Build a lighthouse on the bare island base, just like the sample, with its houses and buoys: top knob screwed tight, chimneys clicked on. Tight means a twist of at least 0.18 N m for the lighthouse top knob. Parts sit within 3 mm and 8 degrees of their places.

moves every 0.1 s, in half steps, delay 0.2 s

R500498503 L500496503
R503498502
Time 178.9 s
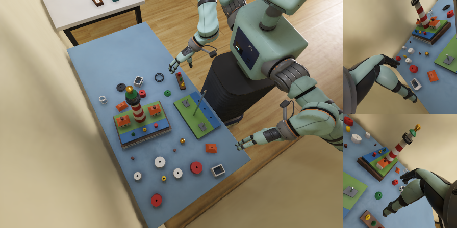C567 R521649371500600500407500464081t513490603i518589604m503589605e538569445 L581639283500600500593500536081t513510603i518411604m503410605e668629283

R506500502496502495500
R512504504494508485500
R519508504491512476500e488510509
R525510504488516469500e486512512 L502496504
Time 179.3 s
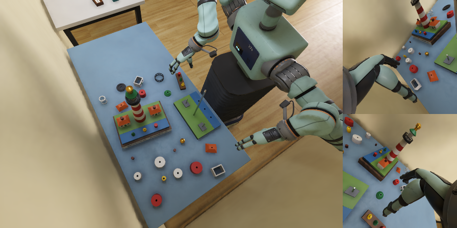C567 R522650371505600498406504467081t513490603i518589604m503589605e536570446 L581639283500600500593500536081t513510603i518411604m503410605e668629283

R533510502484522461500e478518519
R540508500480528450500e474522525
R544502498476532442500e471526528
R545492494474538435500e468532533
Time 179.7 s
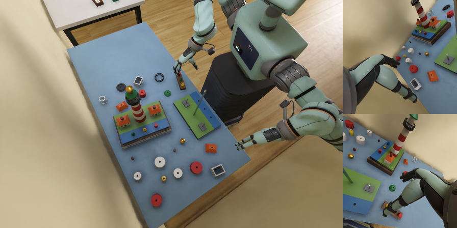C567 R529653370528595486406525478081t513490603i518589604m503590605e534572449 L581639283500600500593500536081t513510603i518411604m503410605e668630283

R544482488473546427500e467536538
R536468485471552418500e467542543
R523452482471558413500e468546549
R504440481470566407500e471548556
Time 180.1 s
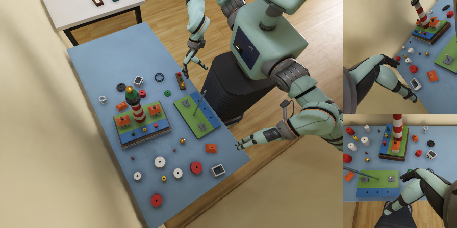C567 R539650367561565454426567497081t513490603i518589604m503590605e528578456 L581639283500600500593500536081t513510603i518411604m503410605e668629283

R484428485471570403500e475550556
R459424492473574400500e479554562
R429424501475578394500e483556565
R404432515476582389500e489556567
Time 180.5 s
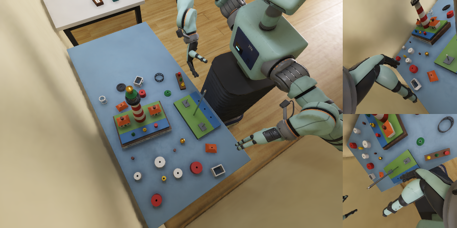C567 R538634361552507415489599501081t513490603i518589604m503590605e522587468 L581639283500600500593500536081t513510603i518411604m503410605e668629283

R382448534477584388500e497554570
R366468554480584387500e504552571
R362490574482582384500e511550568
R366512592482580384500e518544566
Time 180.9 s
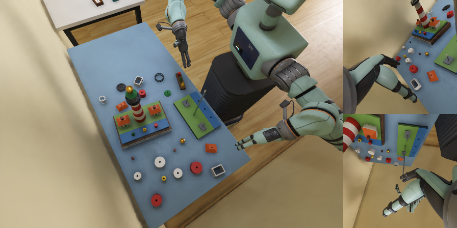C567 R513621365480475405559575468081t513490603i518589604m503590605e521598483 L581639283500600500593500536081t513510603i518411604m503410605e668629283

R377534607482578384500
R397550617483576387500
R422564624486572389500e534526558
R447570623486568392500e537518553
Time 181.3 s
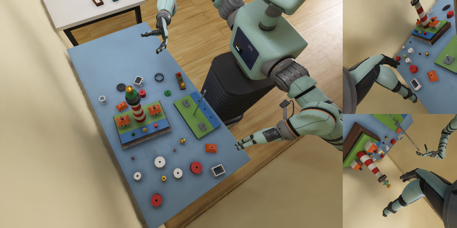C567 R480629390420520444557500418081t513490603i518589604m503590605e527608501 L581639283500600500593500536081t513510603i518411604m503410605e668630283

R473572620485564396500e539512547
R494568611486560402500e540508543
R513560600487554408500e540504537
R528550589487548415500e539500532
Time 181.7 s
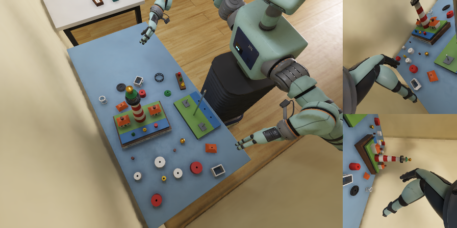C567 R473645414434570472505467406081t513490603i518589604m503590605e534611510 L581639283500600500593500536081t513510603i518411604m503410605e668630283

R538538576486544422500e537498528
R543528563487538428500
R544518551488534433500
R543510540489530442500
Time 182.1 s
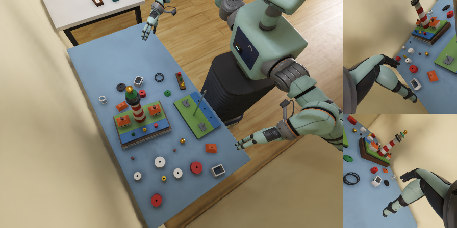C567 R482657434486596478447474419081t513490603i518589604m503590605e545610519 L581639283500600500593500536081t513510603i518411604m503410605e668629283

R539504532491524453500
R534500525492518461500
R528496519494514468500
R520496513495510476500
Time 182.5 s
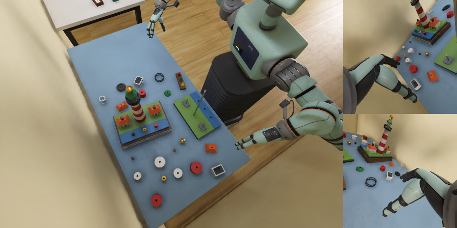C567 R491658441514595471427490432081t513490603i518589604m503590605e550608522 L581639283500600500593500536081t513510603i518411604m503410605e668629283

R514496508496506485500
R508496503498504493500
hold
hold
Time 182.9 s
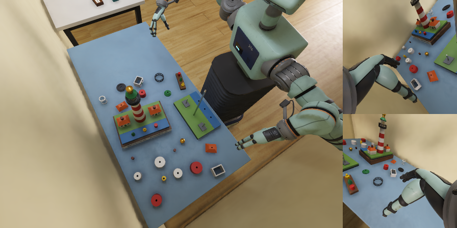C567 R495658443527590466422500438081t513490603i518589604m503590605e553607523 L581639283500600500593500536081t513510603i518411604m503410605e668629283

hold
hold
R503496502
R503494502
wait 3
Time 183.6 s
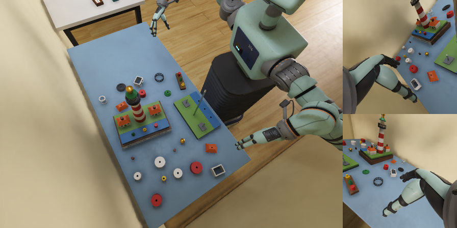C567 R495658443527590466421500438081t513490603i518589604m503590605e553607523 L581639283500600500593500536081t513510603i518411604m503410605e668629283

L502498501
L496500505502502501500
L490504510503506500500
L481510518506510499500e482502491
L474516528510514500500e471506488
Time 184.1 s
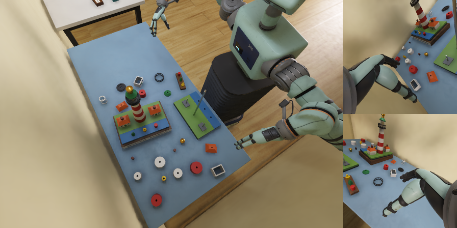C567 R495658443527590466421500438081t513490603i518589604m503590605e553607523 L580640284500600501594500535081t513510603i518411604m503410605e668629282

L466518535513518500500e472504487
L460520543514522498500e466498485
L458522549516524499500e459500484
L457524553516524499500e458494486
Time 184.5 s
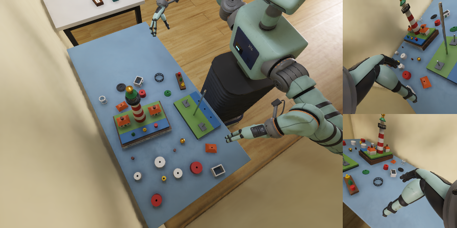C567 R495658443527590466421500438081t513490603i518589604m503590605e553607523 L573644290502600509597496523081t513510603i518411604m503410605e663630280

L459524554516524499500e457488487
L460522553517522498500e454486488
L463520550517520498500e457480490
L466520545514518498500e460478493
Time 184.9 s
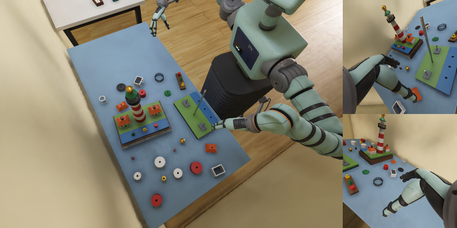C567 R495658443527590466421500438081t513490603i518589604m503590605e553607523 L563650302507598519600492505081t513510603i518411604m503410605e653628277

L471518536513514500500e465474496
L475514526513510500500e474472498
L481512516512504501500e478466503
L482510504510500503500e488470503
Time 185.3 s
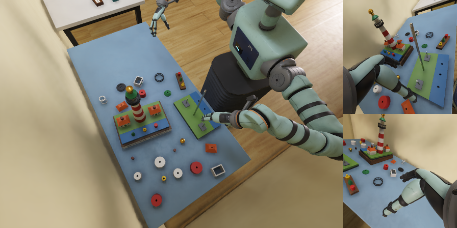C567 R495658443527590466421500438081t513490603i518589604m503590605e553607523 L556655311512595528599490491081t513510603i518411604m503410605e645622276

L484508495510496503500e492472504
L488506489509492504500e498472506
L492502481508490506500e505476506
L494500478507488508500e507478508
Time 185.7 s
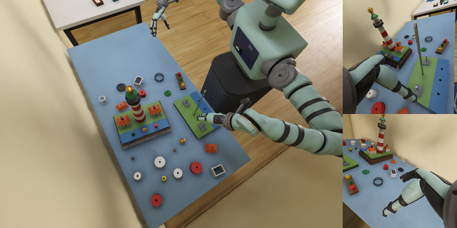C567 R495658443527590466421500438081t513490603i518589604m503590605e553607523 L552657312511593535599491491081t513510603i518411604m503410605e642614277

L496500475505488506500e508484506
L499500474505488506500
L500498477505488506500
L502498481504490505500
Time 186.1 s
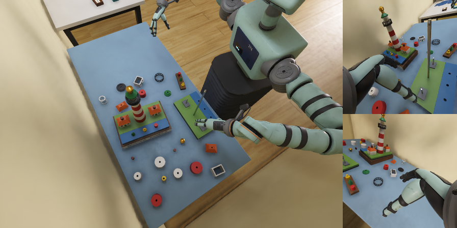C567 R495658443527590466421500438081t513490603i518589604m503590605e553607523 L550658307504591540600496499081t513510603i518411604m503410605e644609278

L502498484502492504500
L503498490
L501498496502498501500
hold
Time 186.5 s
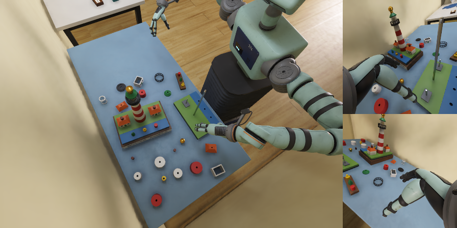C567 R495658443527590466421500438081t513490603i518589604m503590605e553607523 L549658303497590543600500506081t513510603i518411604m503410605e646608279

hold
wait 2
L504496501
L506494502
hold
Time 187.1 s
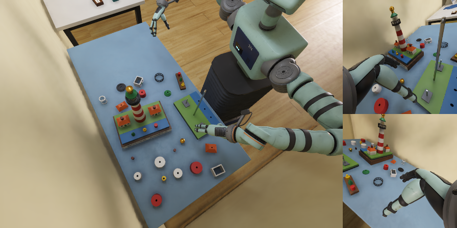C567 R495658443527590466421500438081t513490603i518589604m503590605e553607523 L549658303497590544600500507081t513510603i518411604m503410605e646607280

hold
hold
B500499502
B502495512
B505490526
